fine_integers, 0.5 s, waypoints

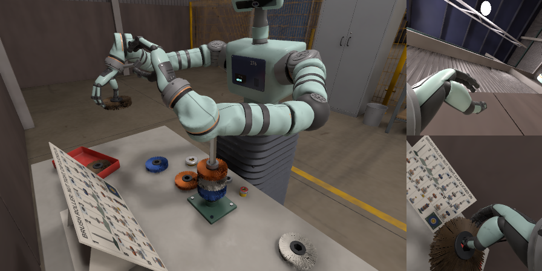R 655 -139 335, 0 0 -100, 99 17 0, 31, tips 13 17 104, 21 61 105, 5 61 104. L 651 148 509, 36 -93 0, 0 0 -100, 31, tips 13 -17 104, 20 -61 105, 6 -61 105. Base. Camera 842 634 585, -55 -70 -46, -79 62 0
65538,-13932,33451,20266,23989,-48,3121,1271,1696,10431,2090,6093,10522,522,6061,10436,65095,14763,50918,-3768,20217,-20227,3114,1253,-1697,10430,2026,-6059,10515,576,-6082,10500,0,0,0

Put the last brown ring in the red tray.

65551,-14105,33438,20273,23991,-53,1661,1539,4118,9719,1912,4833,10203,468,5087,10138,65110,14569,50928,-3767,20214,-20233,3125,1270,-1643,10434,2018,-5997,10514,574,-6088,10496,2903,-7727,-41
